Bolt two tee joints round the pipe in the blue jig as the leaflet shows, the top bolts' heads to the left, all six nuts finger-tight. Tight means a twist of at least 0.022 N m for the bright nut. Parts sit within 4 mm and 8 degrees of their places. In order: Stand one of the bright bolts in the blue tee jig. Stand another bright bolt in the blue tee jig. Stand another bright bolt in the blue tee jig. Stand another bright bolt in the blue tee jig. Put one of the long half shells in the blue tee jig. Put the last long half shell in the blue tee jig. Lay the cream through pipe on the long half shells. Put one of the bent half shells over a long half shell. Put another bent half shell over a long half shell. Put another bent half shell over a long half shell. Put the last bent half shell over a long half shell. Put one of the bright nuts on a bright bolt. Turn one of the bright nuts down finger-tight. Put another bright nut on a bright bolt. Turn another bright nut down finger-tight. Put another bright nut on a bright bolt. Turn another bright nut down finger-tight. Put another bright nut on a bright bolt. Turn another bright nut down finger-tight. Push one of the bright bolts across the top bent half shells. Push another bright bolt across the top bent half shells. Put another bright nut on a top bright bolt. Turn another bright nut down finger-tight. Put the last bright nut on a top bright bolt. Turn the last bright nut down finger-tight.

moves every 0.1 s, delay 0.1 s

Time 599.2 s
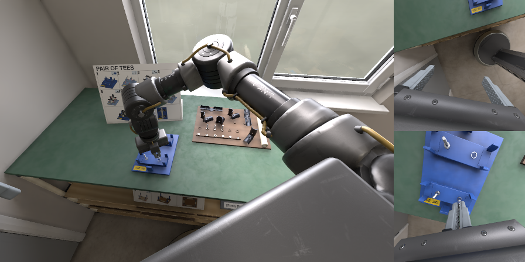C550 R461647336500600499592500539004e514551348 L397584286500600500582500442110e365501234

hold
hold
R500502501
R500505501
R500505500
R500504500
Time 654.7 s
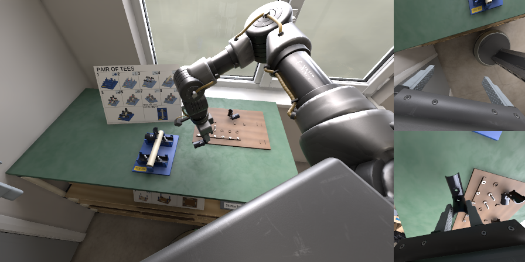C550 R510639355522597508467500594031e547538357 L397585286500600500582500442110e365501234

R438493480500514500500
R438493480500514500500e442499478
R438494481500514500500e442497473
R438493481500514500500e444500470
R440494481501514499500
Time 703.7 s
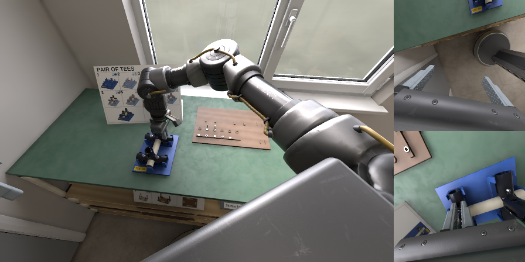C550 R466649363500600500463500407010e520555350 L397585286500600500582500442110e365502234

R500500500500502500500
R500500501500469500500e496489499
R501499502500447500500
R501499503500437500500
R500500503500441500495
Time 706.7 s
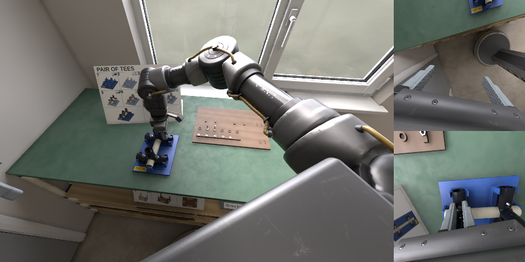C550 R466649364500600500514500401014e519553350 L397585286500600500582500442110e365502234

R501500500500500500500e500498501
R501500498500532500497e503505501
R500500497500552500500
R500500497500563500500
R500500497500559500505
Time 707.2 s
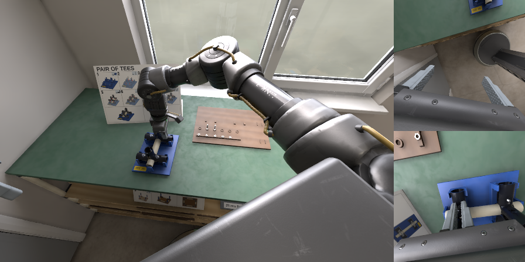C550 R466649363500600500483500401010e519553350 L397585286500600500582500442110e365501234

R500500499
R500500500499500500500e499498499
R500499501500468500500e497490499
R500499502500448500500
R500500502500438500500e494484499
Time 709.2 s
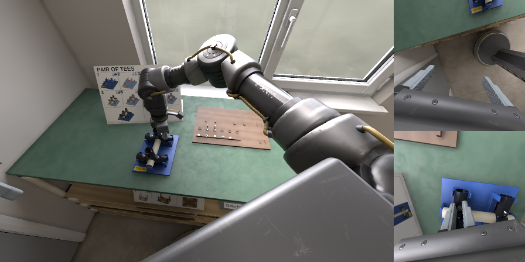C550 R466649364500600500523500403015e518552350 L397585286500600500582500442110e365502234

R501500499500532500500e502505503
R501500498500553500500
R500500497500563500500
R499500497500559500505
hold
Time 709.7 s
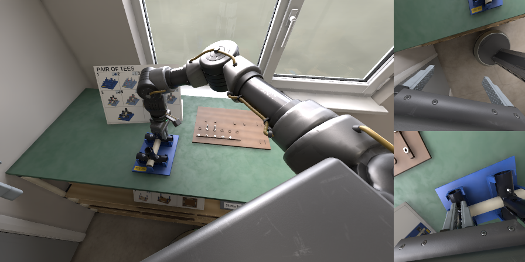C550 R466649363500600500462500407010e520555350 L397585286500600500582500442110e365502234

R500500500500500500500
R501499501500468501500e500489501
R501499502500448501500
R501499503500438500500
R500501502500441499494
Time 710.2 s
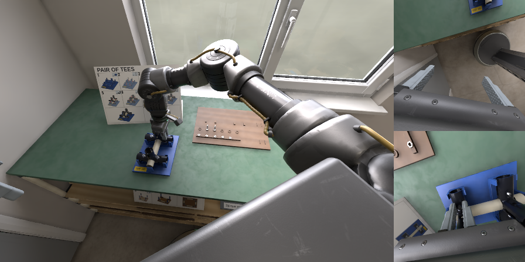C550 R466649364500600500481500402015e520555351 L397586286500600500582500442110e365502234

hold
R500501500500499500500
R501500499500532500500e502505503
R501500498500552500500
R500500497500562500500
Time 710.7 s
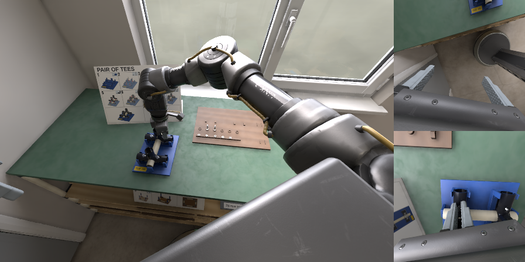C550 R466649364500600500505500400009e519552350 L397585286500600500582500442110e365501234

R499500497500560500500
R499500498500539500500
R500500499500516500500
hold
hold
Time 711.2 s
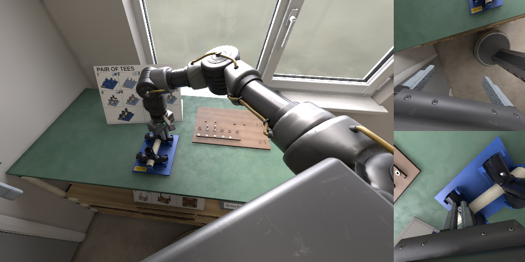C550 R465649363500600500441500419009e520558351 L397585286500600500582500442110e365502234

R500500500500493500505
R501500500500483500500e499493500
R501499501500465500500
R500499502500448501500
R500499503500438501500e495484498
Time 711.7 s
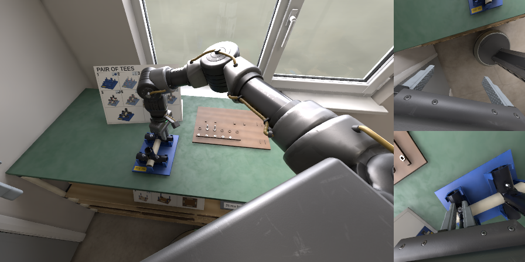C550 R466649363500600500471500404014e520556351 L397585286500600500582500442110e365502234

R500501503500441500495 Le500500500
R500500502500467500500
R501502499500500500500
R500500499500532500497e503506501
R500500498500552500500
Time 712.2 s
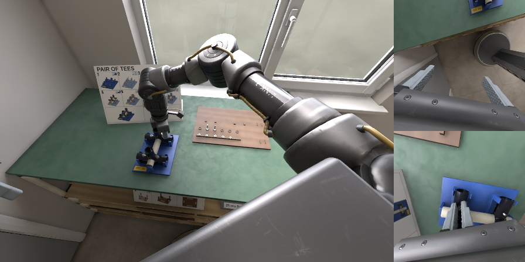C550 R466649364500600500523500403010e519552350 L397585286500600500582500442110e365502234

R500500497500562500500
R500500497500560500506e504514502
R500500498500533500500
R500499500500500500500
R501499501500468500500
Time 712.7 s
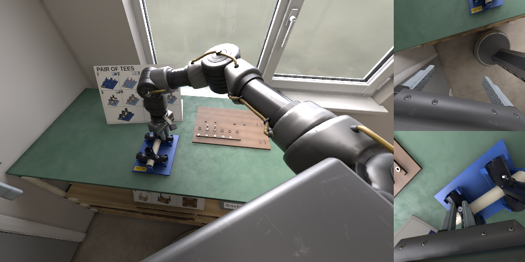C550 R466649363500600500446500416015e521557351 L397585286500600500582500442110e365502234

R501499502500448500500
R500500503500438500500e494484498
R499500503500441500494
R500500502500467500500
R500500499500500500500
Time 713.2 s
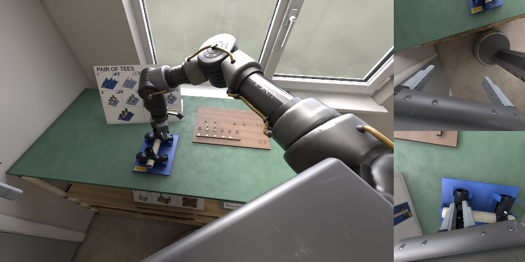C550 R466649364500600500523500403015e519552350 L397585286500600500582500442110e365502234

R500500498500532500500
R500500498500552500500e503511502
R500500497500562500500
R500500497500558500505e504509501
hold
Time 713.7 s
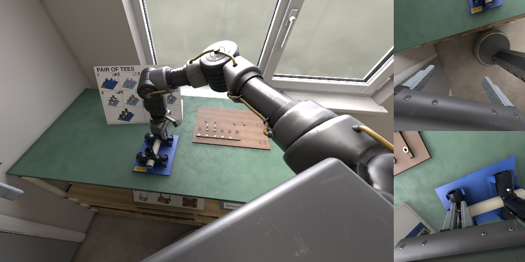C550 R465649363500600500462500407010e520555350 L397585286500600500582500442110e365502234

R500500500500500500500
R500499502500468500500
R501499502500448500500
R501500502500438500500e495484497
R500500503500441500494
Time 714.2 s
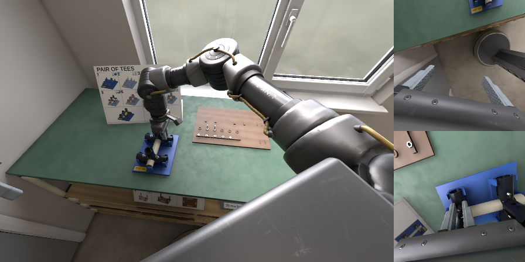C550 R466649364500600500491500400015e520554350 L397585286500600500582500442110e365502234

R500500502
R500500500500499500500
R500500498500532500500
R500500497500553500500e504512503
R500500497500562500500
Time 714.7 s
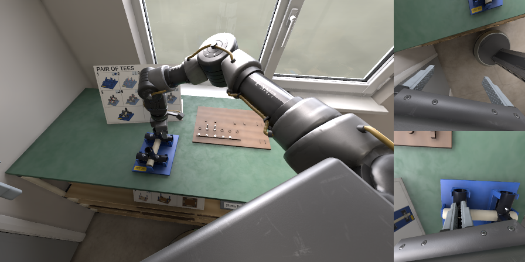C550 R466649364500600500505500400009e518551350 L397584286500600500582500442110e365501234

R500500497500558500505
hold
R500500500500501500500
R501499502500468500500e497488499
R501499502500447500500
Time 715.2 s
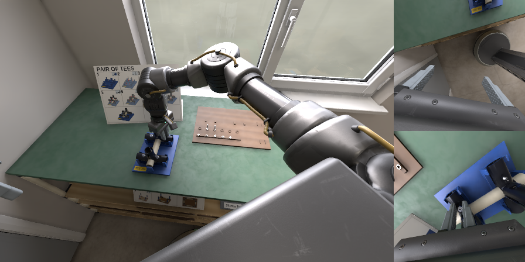C550 R466649363500600500453500411014e520556351 L397585286500600500582500442110e365501234

R501499503500438500500
R500500503500441500495
R500500502500467500500
R500501499500499500500
R500501498500532500497
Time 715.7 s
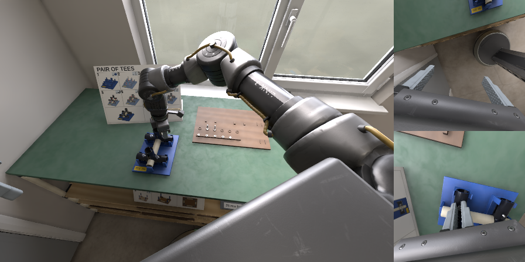C550 R466649364500600500531500405010e518550350 L397585286500600500582500442110e365502234

R500500497500552500500e504510502
R500500497500563500500
R499501497500560500506
R500500499500534500500
R501500500500501500500
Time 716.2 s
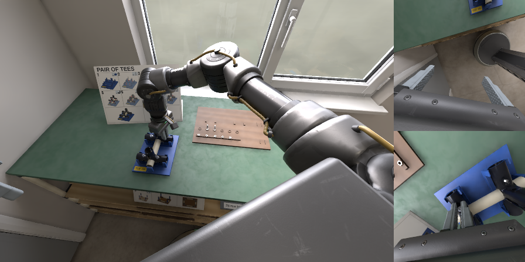C550 R465649363500600500448500415009e520556350 L397585286500600500582500442110e365502234

R501500502500468500500
R500499502500447500500e496486498
R500499503500437500500
R500500502500441500494
R500501501499467500500
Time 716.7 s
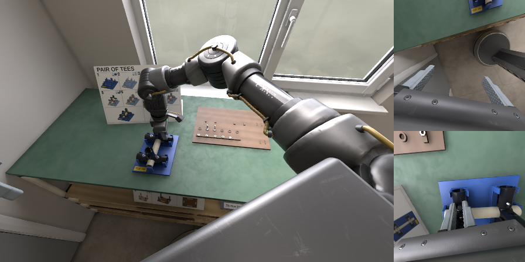C550 R466649364500600500514500401015e519552350 L397585286500600500582500442110e365502234

R500500500500500500500
R501500499500532500500e503505502
R500500498500552500500
R500500497500562500500
R499500497500559500505
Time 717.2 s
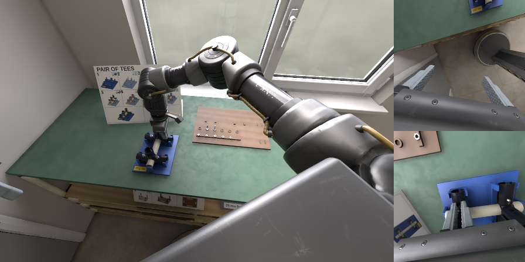C550 R466649364500600500484500401010e519553350 L397585286500600500582500442110e365502234

R500500498500534500500
R501500500500501500500e500497500
R501499501500468500500e497488499
R500499502500447500500
R500500503500438500500
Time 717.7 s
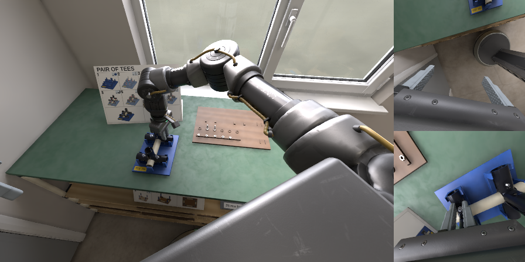C550 R466649363500600500471500404015e520555351 L397585286500600500582500442110e365502234

R500500503500442500494
hold
R500500500500499500500
R501500498500532500500e503505503
R501500497500553500500
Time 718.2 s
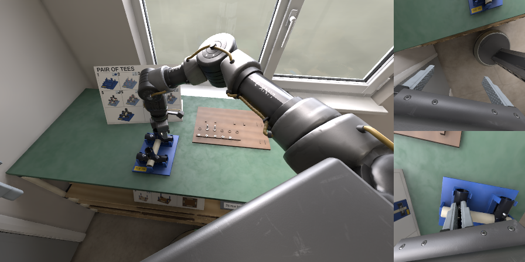C550 R466649364500600500529500404009e518551350 L397585286500600500582500442110e365502234

R500500497500563500500
R499500498500559500505
R500500499
R501500500500501500500
R501500501500468500500e498490499
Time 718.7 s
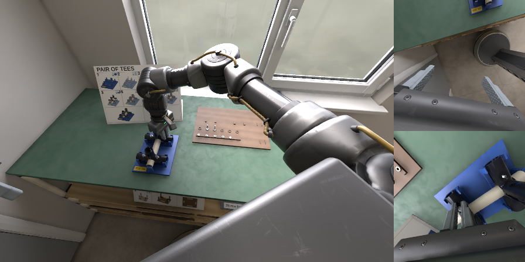C550 R466649363500600500446500416014e520557351 L397585286500600500582500442110e365502234

R500499502500447500500
R500499502500438500500
R500500503500441500495e494485498
R500501502500468500500
R500500500500495500500
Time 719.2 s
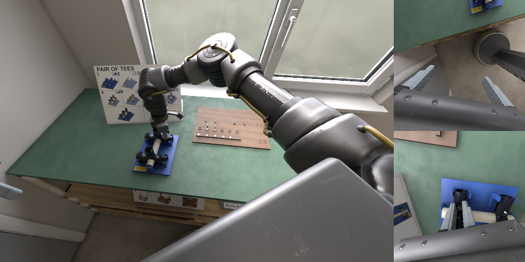C550 R466649364500600500530500405012e518551350 L397585286500600500582500442110e365502234

R501500499500507500497
hold
hold
hold
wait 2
R500500499500525500500
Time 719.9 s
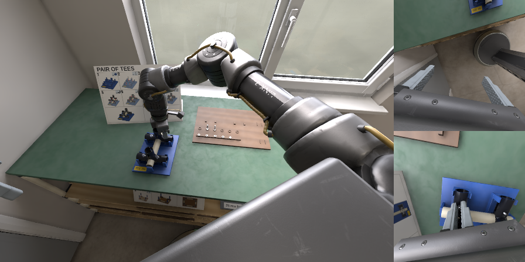C550 R466649364500600500526500403009e518551350 L397585286500600500582500442110e365502234

R500500497500550500500
R500500497500563500500e505514502
R500500497500559500506
R500500498500532500500
R500500500500500500500
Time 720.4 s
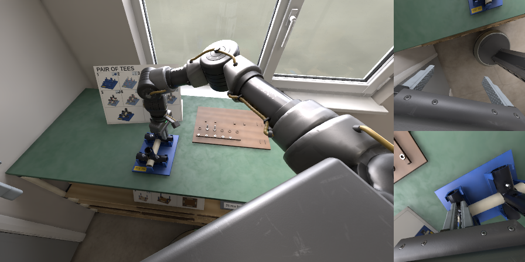C550 R466649363500600500454500411009e520556350 L397585286500600500582500442110e365501234

R500499502500468500500
R500499502499448500500
R501500503500438500500e495483498
R500500503500441500494
R500500501500468500500
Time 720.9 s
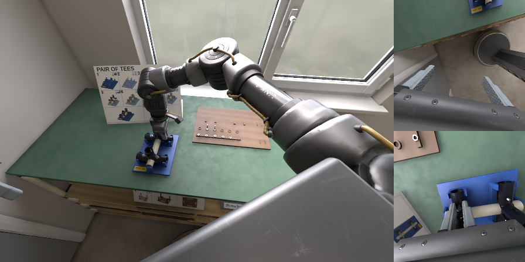C550 R466649364500600500504500400015e519553350 L397585286500600500582500442110e365501234

R500500499500500500500
R501500498500532500500
R501500498500552500500
R500500497500563500500e505515502
R499500497500560500505
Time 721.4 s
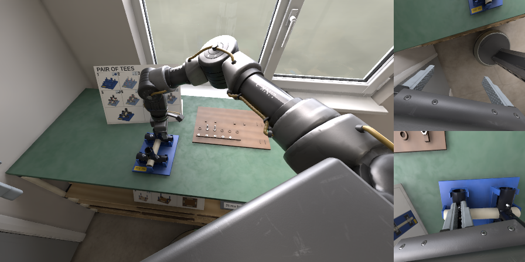C550 R466649364500600500506500400010e519553350 L397585286500600500582500442110e365502234

R499500498500533500500
R500500500500500500500
R501499501500468500500
R501499502500448500500e496485499
R500499503500438500500
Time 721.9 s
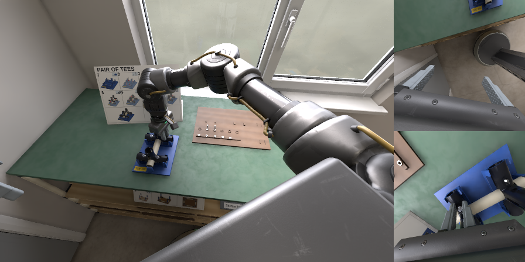C550 R466650363500600500461500408015e520556351 L397585286500600500582500442110e365502234

R500500503500441500494
R500500501500467500500
R500500500500500500500
R500500499500532500500
R500500498500552500500e504510501
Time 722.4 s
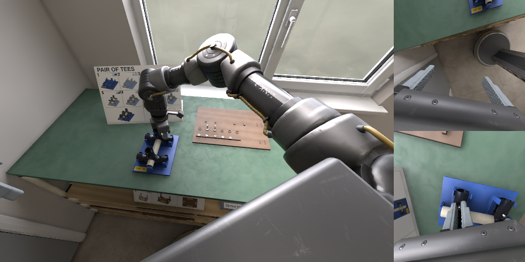C550 R466650364500600500528500404009e518552350 L397585286500600500582500442110e365502234

R500500497500562500500
R500500497500559500505
hold
R501500500500501500500
R501499501500468500500
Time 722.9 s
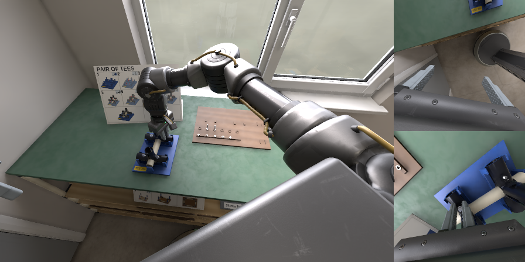C550 R466649363500600500448500415013e520557351 L397585286500600500582500442110e365501234

R501499502500447500500e496485499
R500499502500438500500
R500500503500441500495
R500501501500467500500
R500500500500500500500
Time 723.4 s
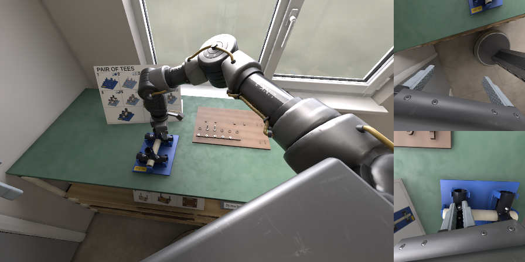C550 R466649364500600500523500403014e519551350 L397585286500600500582500442110e365502234

R500500498500532500500
R500500497500552500497e504511502
R500500497500562500500
R500500497500559500505
R500500499500533500500
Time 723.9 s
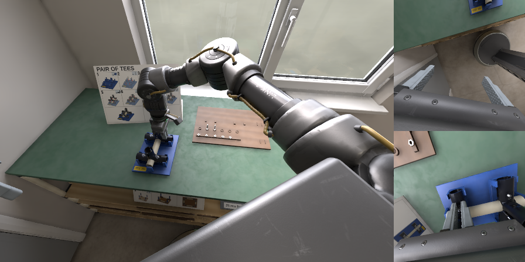C550 R466649363500600500473500404009e520554350 L397585286500600500582500442110e365501234

R500500500500501500500
R500499501500468500500e497490499
R501499502499448500500
R500499503499438500500
R500500503500442500495e494485498
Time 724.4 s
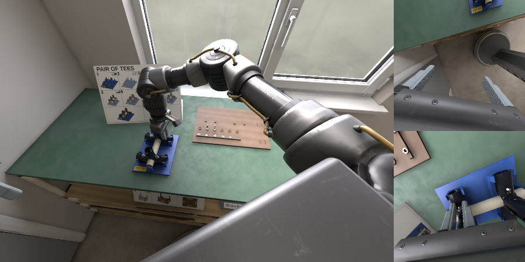C550 R466649363500600500481500402014e519554350 L397585286500600500582500442110e365501234

hold
R500500500500499500500
R501501498500532500500
R501501498500552500497
R500500497500562500500e506515502
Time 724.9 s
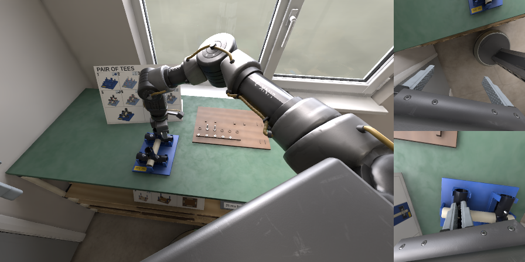C550 R466649364500600500523500403010e518552350 L397585286500600500582500442110e365502234

R500500497500559500506
R500500498500533500500
R500499500500501500500
R501499501500468500500
R501499502500447500500e496485499
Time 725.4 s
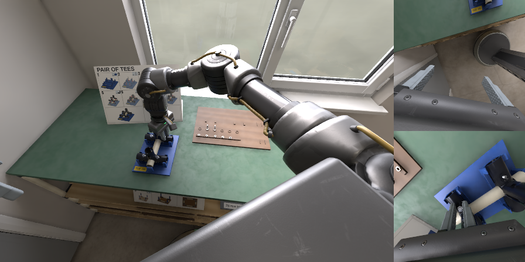C550 R466650363500600500449500414015e520557351 L397585286500600500582500442110e365502234

R500500503500437500500
R500500503500441500500
R500500501500461500500
hold
R500500500500497500500
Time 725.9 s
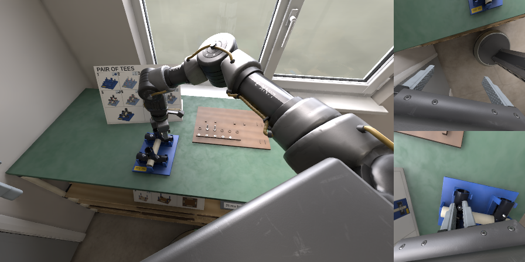C550 R466649364500600500535500406015e518551350 L397585286500600500582500442110e365502234

hold
hold
R500500499500507500494
R500500499500517500500
R500500499500535500500e503506503
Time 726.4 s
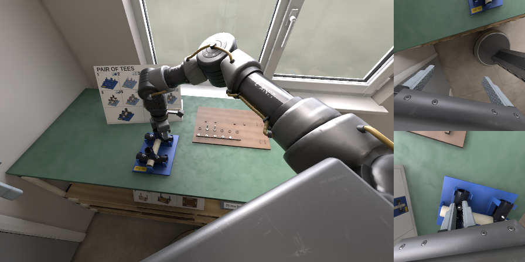C550 R466649364500600500532500405014e518551350 L397585286500600500582500442110e365502234

R500500498500552500500 Le500500500
R500500497500562500500
R500500497500559500504
R501502498500532500500
R501501500500501500500
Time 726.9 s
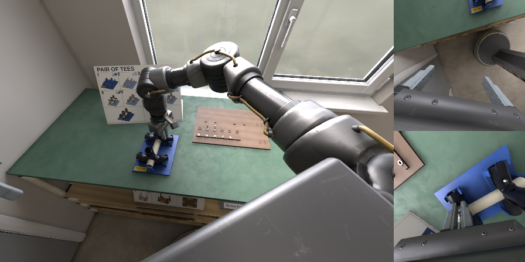C550 R465649363500600500448500415010e520556351 L397585286500600500582500442110e365502234

R501500502500468500500
R500499502500448500500
R500499503500438500500e494483496
R500501502500442500500
R500500502500460500500
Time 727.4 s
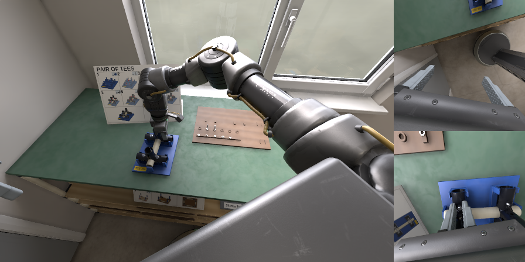C550 R466649364500600500503500400015e519553350 L397585286500600500582500442110e365502234

R500500500500480500492
R500500501500495500500
R500500500500501500500
R500500500500506500500
R500500499500508500500
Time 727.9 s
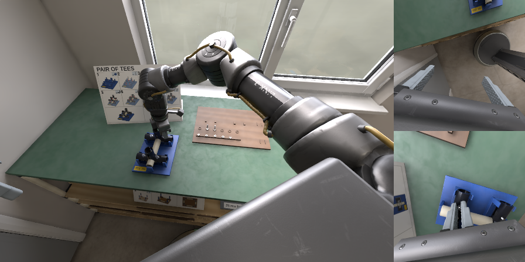C550 R466649364500600500538500407009e518550349 L397585286500600500582500442110e365501234

R500500499500507500500
hold
hold
R500500499500520500500
R500500498500537500500
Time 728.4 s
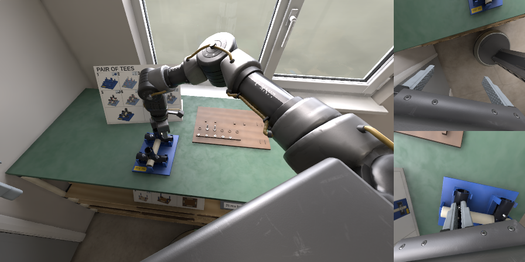C550 R466649364500600500529500404009e518551350 L397585286500600500582500442110e365501234

R500500498499531501500
R500500499499514501500
R500500500500503500500
hold
hold
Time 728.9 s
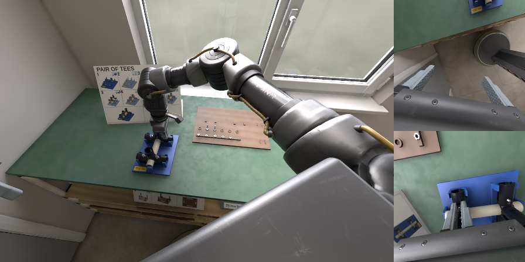C550 R466649364500600500495500400009e519554350 L397585286500600500582500442110e365501234

R500500499500517500500
R500500498500533500500e503506500
R500500498500542500500
R500500498500540500500
R500500499500527500500
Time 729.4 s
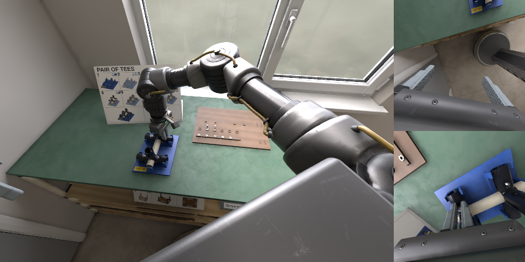C550 R466650363500600500454500411010e520556350 L397585286500600500582500442110e365502234

hold
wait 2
R500500500500500500510
R500500500500500500506
hold
hold
